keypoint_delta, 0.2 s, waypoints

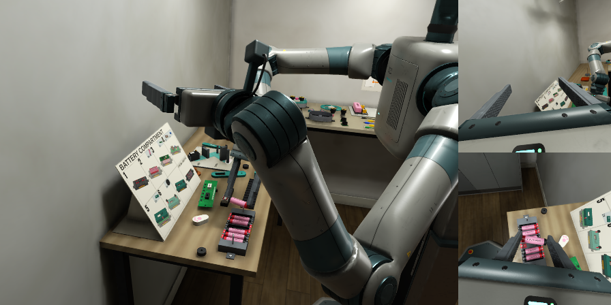R 55 572 889, -26 86 -44, -86 0 51, 68. L -73 158 594, -49 7 87, 87 13 48, 128. Camera 1556, 2 42 91, 100 -4 0

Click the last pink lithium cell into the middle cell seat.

R494520507521500510525500470 L500500500500501499500500499
